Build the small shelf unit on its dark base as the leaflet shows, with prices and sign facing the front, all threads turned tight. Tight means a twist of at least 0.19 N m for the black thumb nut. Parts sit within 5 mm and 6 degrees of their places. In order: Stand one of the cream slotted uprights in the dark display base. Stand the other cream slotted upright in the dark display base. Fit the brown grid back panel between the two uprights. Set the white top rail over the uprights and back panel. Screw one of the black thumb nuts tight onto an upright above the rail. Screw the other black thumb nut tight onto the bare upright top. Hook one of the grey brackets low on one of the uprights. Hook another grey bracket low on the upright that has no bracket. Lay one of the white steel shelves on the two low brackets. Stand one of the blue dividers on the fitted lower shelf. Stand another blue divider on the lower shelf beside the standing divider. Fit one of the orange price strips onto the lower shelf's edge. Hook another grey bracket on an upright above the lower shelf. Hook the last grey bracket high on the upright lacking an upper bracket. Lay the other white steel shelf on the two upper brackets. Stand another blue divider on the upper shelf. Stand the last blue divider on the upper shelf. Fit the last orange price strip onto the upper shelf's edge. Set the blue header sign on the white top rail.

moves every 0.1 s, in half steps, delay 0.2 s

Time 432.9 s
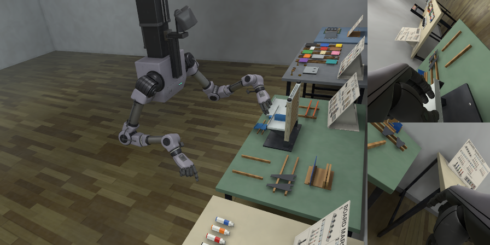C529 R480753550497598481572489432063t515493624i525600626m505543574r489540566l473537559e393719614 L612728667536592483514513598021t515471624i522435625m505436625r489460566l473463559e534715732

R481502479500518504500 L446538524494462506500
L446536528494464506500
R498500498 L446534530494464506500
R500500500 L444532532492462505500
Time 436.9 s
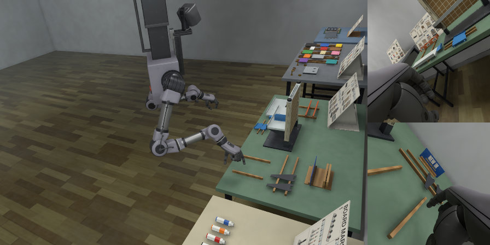C529 R550754576501598481596493473063t515493624i525600626m505543574r489540566l473537559e446718577 L530752752524596515403524496021t515471624i522435625m505436625r489460566l473463559e417719727

B504495588
B504494587
B504494588
B504494589
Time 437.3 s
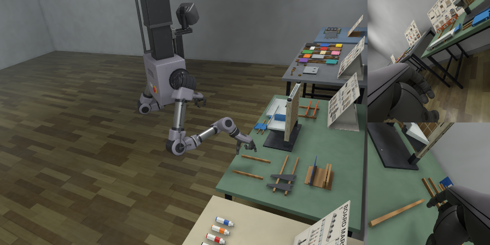C529 R571754601506598481600494499063t515493624i525600626m505543574r489540566l473537559e471718575 L507752766519596520407524472021t515471624i522435625m505436625r489460566l473463559e404719713

B504494589
B504494589
B504495587
B504495584
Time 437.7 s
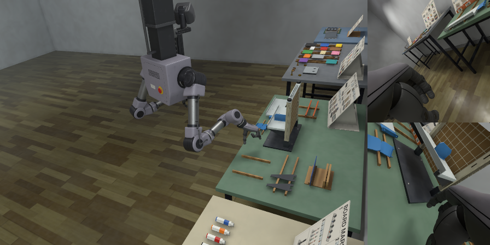C529 R585754631511598484597494524063t515493624i525600626m505543574r489540566l473537559e495718580 L481752774513596525418524449021t515471624i522435625m505436625r489460566l473463559e395719696

B504495584
B504494583
B504495579
B504495576
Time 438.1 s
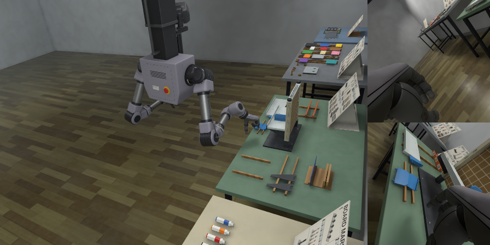C529 R591754663514598487587494548063t515493624i525600626m505543574r489540566l473537559e517718591 L454752774507596527433524430021t515471624i522435625m505436625r489460566l473463559e391719678

B503495575
B503495571
B503496568
B503496563
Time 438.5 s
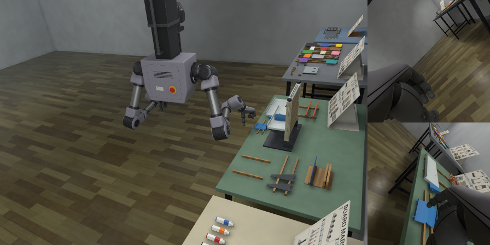C529 R590754692517598491574493567063t515493624i525600626m505543574r489540566l473537559e534718604 L431752770500596528451524416021t515471624i522435625m505436625r489460566l473463559e391719661

B503496560
B503496556
B502497552
B502497548
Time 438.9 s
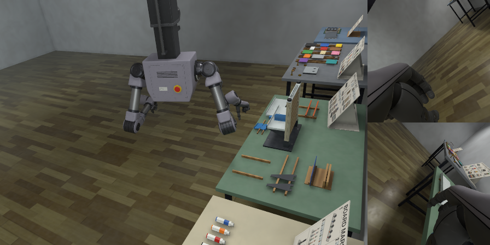C529 R583754715519598494560494580063t515493624i525600626m505543574r489540566l473537559e545718619 L413752761495596527468524409021t515471624i522435625m505436625r489460566l473463559e394719647

B502497543
B502497538
B501498532
B501498526
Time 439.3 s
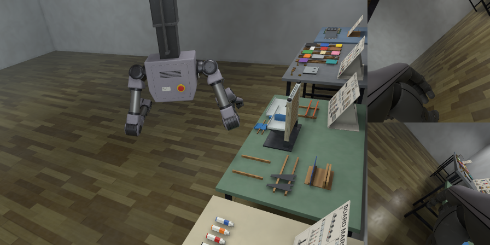C529 R575754732519598497548494587063t515493624i525600626m505543574r489540566l473537559e551718631 L400752753491596526481524405021t515471624i522435625m505436625r489460566l473463559e398719637

B501499521
B501499516
B500499511
hold
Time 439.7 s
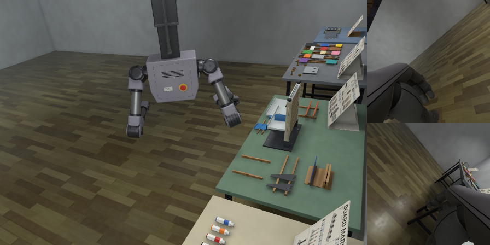C529 R570754740519598498541494591063t515493624i525600626m505543574r489540566l473537559e554718638 L394752747489596525489524404021t515471624i522435625m505436625r489460566l473463559e401719632

hold
hold
hold
R510500497498506500500
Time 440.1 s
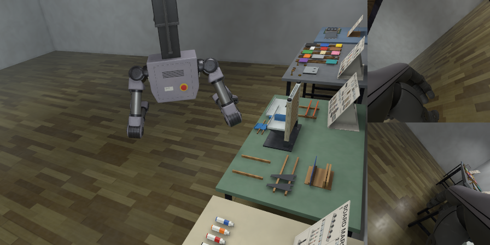C529 R569754742519598499539493592063t515493624i525600626m505543574r489540566l473537559e555718640 L392752746488596525491524403021t515471624i522435625m505436625r489460566l473463559e402719630

R524500494496512500500
R539498491492520499500
R549498489490526497500
R555500488490532497500
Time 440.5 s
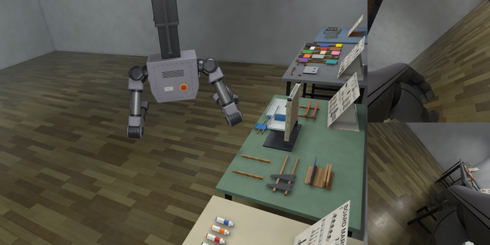C529 R571754742519598497543495590063t515493624i525600626m505543574r489540566l473537559e558717640 L392752746488596525491524403021t515471624i522435625m505436625r489460566l473463559e402719630

R559502486490534497500
R559500486488534497500
R561500488488536495500
R559502490490536495500
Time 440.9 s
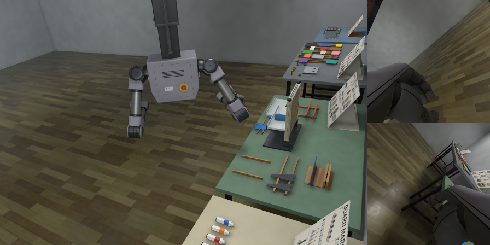C529 R582754739518597486561500579063t515493624i525600626m505543574r489540566l473537559e569713644 L392752746488596525491524403021t515471624i522435625m505436625r489460566l473463559e402719630

R555504490490534495500
R557504492490534493500
R559504492490534493500
R559506494490534493500
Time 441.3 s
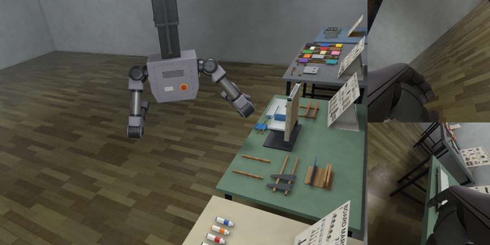C529 R594754736516595474579503561063t515493624i525600626m505543574r489540566l473537559e578709651 L392752746488596525491524403021t515471624i522435625m505436625r489460566l473463559e402719630

R561506492490534493500
R559508494490534493500
R559508494492536493500
R560508496492536493500
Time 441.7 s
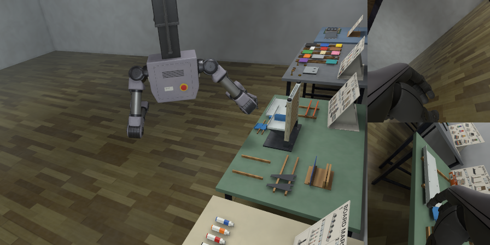C529 R607755734512593464592503538063t515493624i525600626m505543574r489540566l473537559e582708659 L392752746488596525491524403021t515471624i522435625m505436625r489460566l473463559e402719630

R560508496492534493500
R563510494492534493500
R563510492492534493500
R561510490494534494500
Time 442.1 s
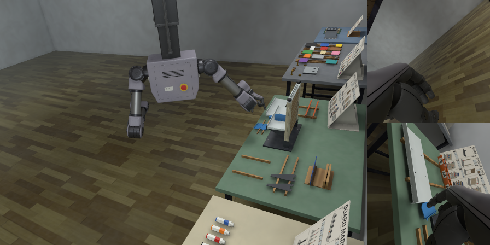C529 R619757732505590457599501513063t515493624i525600626m505543574r489540566l473537559e584707668 L392752746488596525491524403021t515471624i522435625m505436625r489460566l473463559e402719630

R561510490494534494500
R561512488492536495500
R557514486492536495500
R547514483494532498500
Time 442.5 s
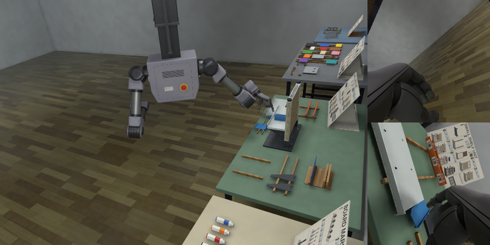C529 R632759730497588452599497487063t515493624i525600626m505543574r489540566l473537559e584707678 L392752746488596525491524403021t515471624i522435625m505436625r489460566l473463559e402719630

R541514481494528500500
R531510484496522500500
R519508489496516500500
R510506495
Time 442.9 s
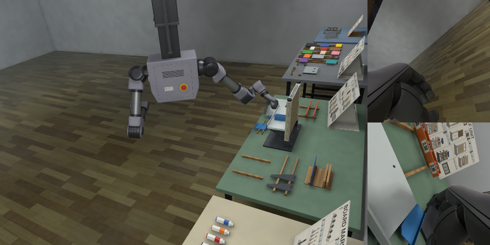C529 R643762726485585450593495463063t515493624i525600626m505543574r489540566l473537559e583705691 L392752746488596525491524403021t515471624i522435625m505436625r489460566l473463559e402719630

R502502498
R500500500500500498500
R500500500
hold
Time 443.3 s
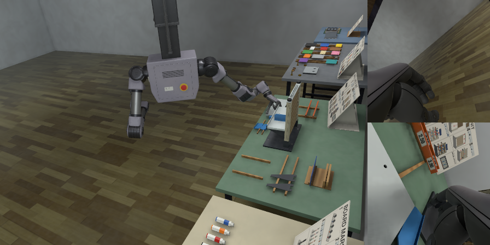C529 R645763725481584450590494457063t515493624i525600626m505543574r489540566l473537559e583704696 L392752746488596525491524403021t515471624i522435625m505436625r489460566l473463559e402719630

hold
R500504496
R500508494
R499512492
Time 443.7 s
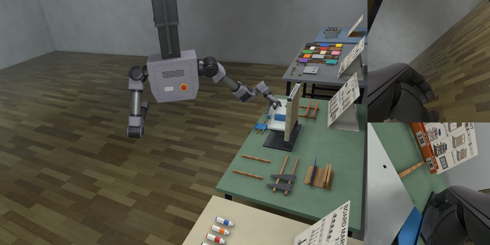C529 R645763725482584450590494457063t515493624i525600626m505543574r489540566l473537559e583704696 L392752746488596525491524403021t515471624i522435625m505436625r489460566l473463559e402719630

R497516490
R497518490502500502500
R499518490
R499514492
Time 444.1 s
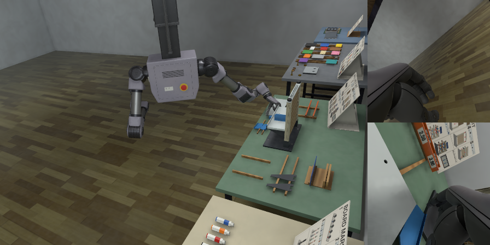C529 R645766723482584450590494457063t515493624i525600626m505543574r489540566l473537559e582705695 L392752746488596525491524403021t515471624i522435625m505436625r489460566l473463559e402719630

R497512492
R496510494
R498508494
hold
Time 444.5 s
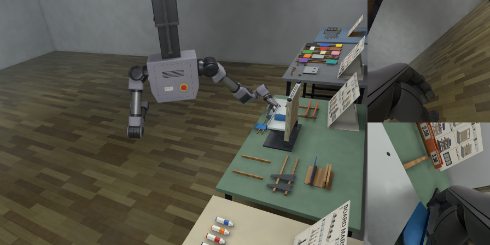C529 R644769721481585450590495457063t515493624i525600626m505543574r489540566l473537559e582706693 L392752746488596525491524403021t515471624i522435625m505436625r489460566l473463559e402719630

hold
Rt500503500i500498500
Rt500506500i499495500
Rt500506500
Rt500506500i500496500
Rt500506500i500496500
Rt500501500i500496500
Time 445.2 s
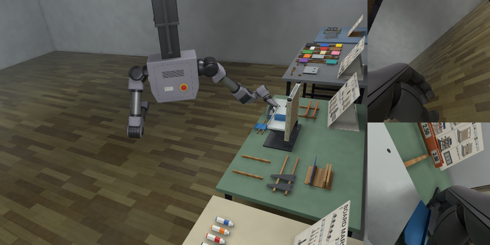C529 R644770720481585450590495457055t515499624i525595626m505543574r489540566l473537559e582706693 L392752746488596525491524403021t515471624i522435625m505436625r489460566l473463559e402719630

Rt500502500i500499500
Rt501510501i500492501m500500499r500500499l500500499
Rt501519501i499485501m500500497r500500497l500500498
Rt501522500i499479500l500500497
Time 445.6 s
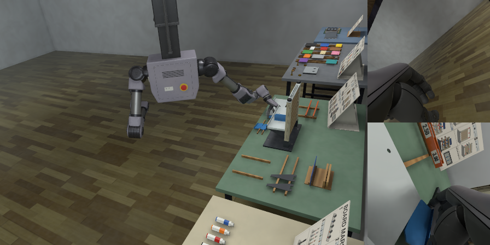C529 R644770720481585450590495457051t515501624i525593626m505543574r489540566l473537559e582706693 L392752746488596525491524403021t515471624i522435625m505436625r489460566l473463559e402719630

Rt501520499m500500497r500500497
Ri498479499m500500497r500500497l500500498
Rt503518499m500500497l500500498
Rm500500497r500500497l500500498
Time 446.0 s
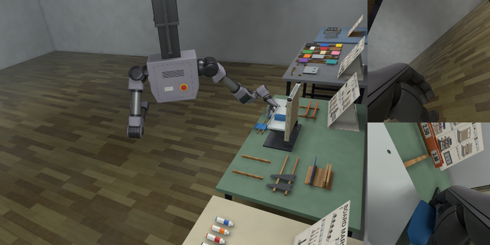C529 R644769720481585450590495457043t514508624i524589626m505543571r489540563l473537556e582706693 L392752746488596525491524403021t515471624i522435625m505436625r489460566l473463559e402719630

R498500498
R496500496i499484500m500500497r500501497l500501498
R494500494
R495500492t502516499m500500497r500501498l500501498
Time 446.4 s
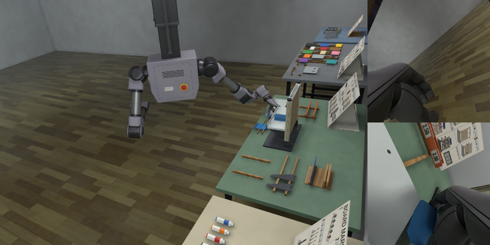C529 R644769720481585450590495457042t514509624i524587626m505543567r489540559l473538554e582706692 L392752746488596525491524403021t515471624i522435625m505436625r489460566l473463559e402719630

R495496492
R496490494m500501498r500501498l500501499
R496486496
R498482498
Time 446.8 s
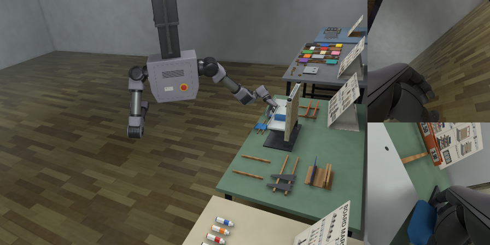C529 R643769719481585450590495457041t515509624i524587626m505543564r488542557l473539552e583706689 L392752746488596525491524403021t515471624i522435625m505436625r489460566l473463559e402719630

R500478500
R502480500
R502482502
hold
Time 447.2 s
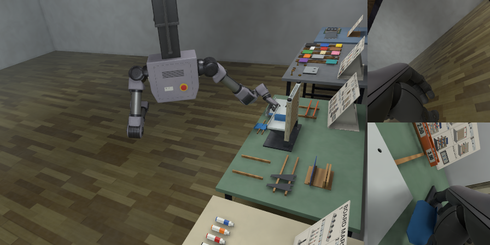C529 R642765718481585450590495457042t515509624i524587626m505544563r488542555l472539551e585705686 L392752746488596525491524403021t515471624i522435625m505436625r489460566l473463559e402719630

R500496500
hold
hold
hold
hold
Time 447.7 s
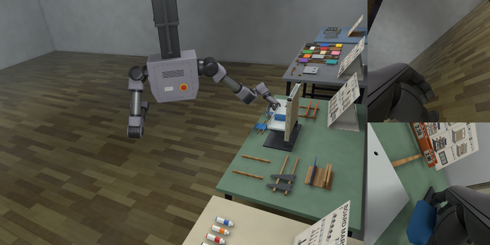C529 R643763719481585450590495457042t515509624i524587626m505544563r488542555l472539551e586704685 L392752746488596525491524403021t515471624i522435625m505436625r489460566l473463559e402719630

R501488514504498502500
R502474530508494507500
R505456548513488511500
R506446559517484515500
R508436561521480517500
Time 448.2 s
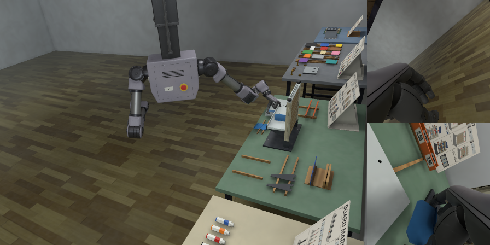C529 R643760723480586453591499459042t515509624i524587626m505544563r488542555l472539551e587703686 L392752746488596525491524403021t515471624i522435625m505436625r489460566l473463559e402719630

R508430563523478520500
R508428557521478521500
R506424553518478523500
R509416549518476523500
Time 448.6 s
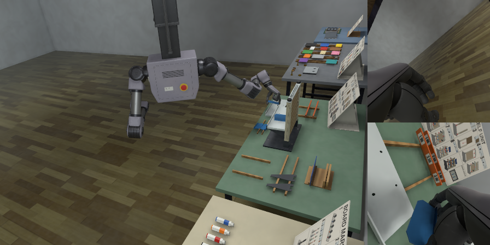C529 R644746736475589463595516474042t515509624i524587626m505544563r488542555l472539551e594695686 L392752746488596525491524403021t515471624i522435625m505436625r489460566l473463559e402719630

R511412543519476521500
R513410537519478521500
R512406535519478521500
R510400535521476519500
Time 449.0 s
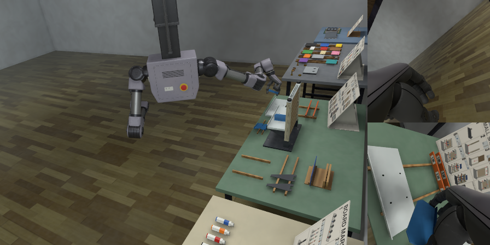C529 R646728746466589469594534494042t515509624i524587626m505544563r488542555l472539551e602681687 L392752746488596525491524403021t515471624i522435625m505436625r489460566l473463559e402719630

R506398534523476520500
R497402536523476518500t501515500i499484500m500501500r500501500l500501499
R487410537523478516500
R473414544525478516500
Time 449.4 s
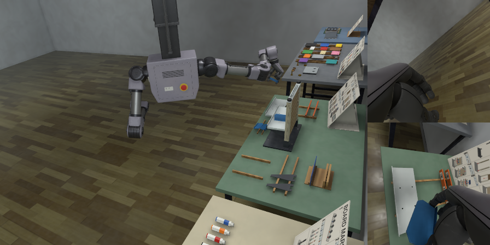C529 R647707753458588476587546516042t515509624i524587626m505544563r488542555l472539551e608666686 L392752746488596525491524403021t515471624i522435625m505436625r489460566l473463559e402719630

R461424547525478514500
R446436552525480514500
R436448554521482514500
R424458557519484513500
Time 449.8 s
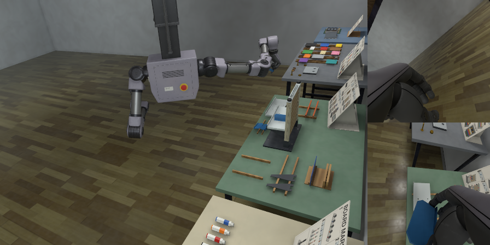C529 R640690763453587484578549539043t514509624i524588626m505545563r488543555l472540550e610659688 L392752746488596525491524403021t515471624i522435625m505436625r489460566l473463559e402719630

R418466554517486511500
R414470550515488509500
R412472548515490509500
R413476544513492509500
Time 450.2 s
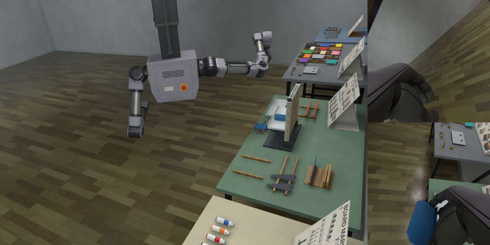C529 R624681775447584490568549554043t514509624i524588626m505545563r488543555l472540550e608662694 L392752746488596525491524403021t515471624i522435625m505436625r489460566l473463559e402719630

R421478537511492509500
R438484528508494507500
R454488521506496504500
R475494512
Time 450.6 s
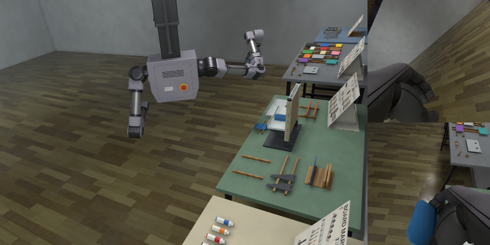C529 R606676784443582495562547563043t514509624i524588626m505545563r488543555l472540550e604668700 L392752746488596525491524403021t515471624i522435625m505436625r489460566l473463559e402719630

R494498504
hold
hold
R500500500
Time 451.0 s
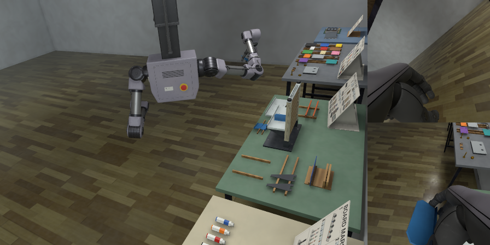C529 R602675786442582495561547564043t514509624i524588626m505545563r488543555l472540550e602670704 L392752746488596525491524403021t515471624i522435625m505436625r489460566l473463559e402719630

B499499497
Rt503516500i499483500 B498498491
B496497483
B494497476
B492496470
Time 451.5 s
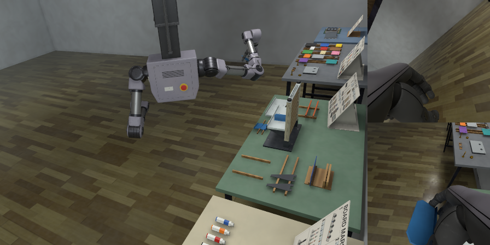C529 R603675784442581496562547563043t514509624i524588626m505545563r488543555l472540550e603670702 L393752746488596525490524404021t515471624i522435625m505436625r489460566l473463559e402719631

B490494462
B489493456
B488492451
B486492446
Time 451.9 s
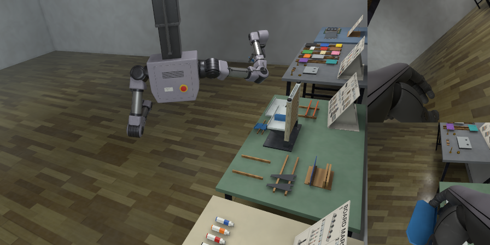C529 R615675769442581501567547558043t514508624i524588626m505545563r488543555l472540550e608670688 L403752750490596526482524405021t515471624i522435625m505436625r489460566l473463559e402719634

B485491440
B484490435
B482490430
B481489426
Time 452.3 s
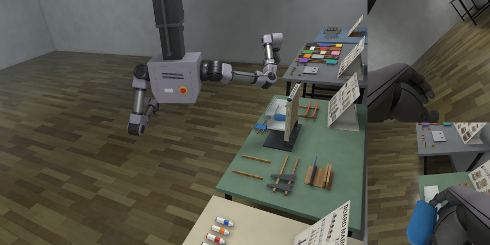C529 R634675739443581510575547546043t514508624i524588626m505545563r488543555l472540550e614670660 L421752753495596527467524409021t515471624i522435625m505436625r489460566l473463559e402719639

B480489422
B480488420
B479488418
B478487414
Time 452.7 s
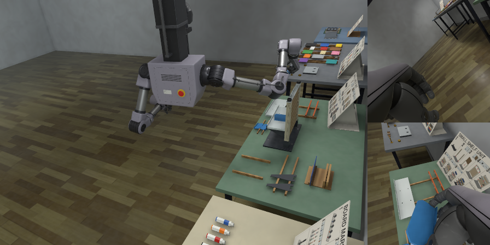C529 R652675694446581522583547529043t514508624i524588626m505545563r488543555l472540550e615670621 L447752754501596528448524418021t515471624i522435625m505436625r489460566l473463559e404719647

B478488414
B478488414
R498500502500498500500 B477488413
B477487413
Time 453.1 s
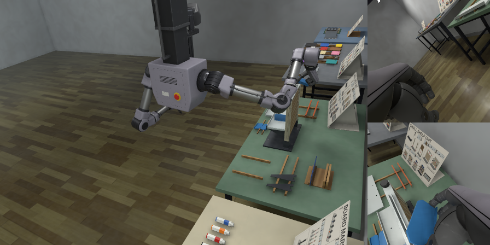C529 R660675639454581535588547508043t514508624i524588626m505545563r488543555l472540550e606670578 L476752747507596527429524433021t515471624i522435625m505436625r489460566l473463559e408719654

B478487415
B479488416
B479488418
B480489423
